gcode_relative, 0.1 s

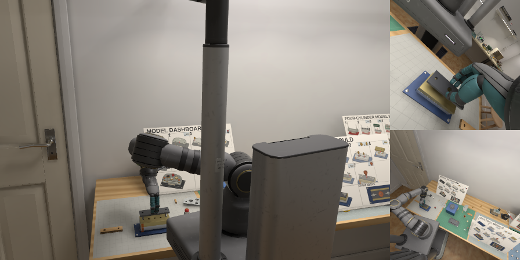R 323 176 899, -2 -1 -100, -97 22 2, 21, tips 12 23 104, 18 54 104, 3 57 105. Base. Camera -630 468 1472, 87 -41 -27, -42 -91 1

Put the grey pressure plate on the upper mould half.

G91 G1 X-0.2 Y0.2 Z-1.3 A0.4 B0.3 C-0.2 S5.7
